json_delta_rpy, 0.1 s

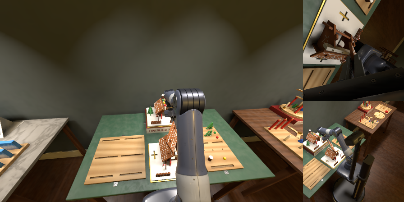R 458 -67 240, -66 -11 -74, -45 -73 51, 7. Base. Camera 29 144 782, 81 -9 -59, -11 -99 0

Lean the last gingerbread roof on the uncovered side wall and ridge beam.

{"arm": {"position": {"x": 2.1, "y": -13.3, "z": -19.0}, "rotation": {"roll": -2.9, "pitch": 1.3, "yaw": 6.0}, "grip": 0.00}}
